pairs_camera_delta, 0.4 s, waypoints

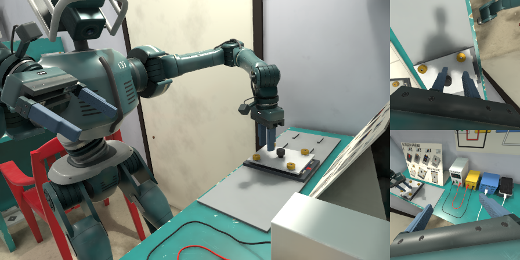R -170 -17 443, 85 53 4, -17 33 -93, 110. L 221 44 817, 10 93 35, -30 -31 90, 35. Base. Camera 1234, -10 -93 -35

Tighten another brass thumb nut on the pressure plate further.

R: position x=+0 y=+0 z=+0 | L: position x=+50 y=-5 z=+0 rotation rx=-4.8 ry=-44.9 rz=-16.7 | base forward=+0 left=+0 turn_left=+0.0
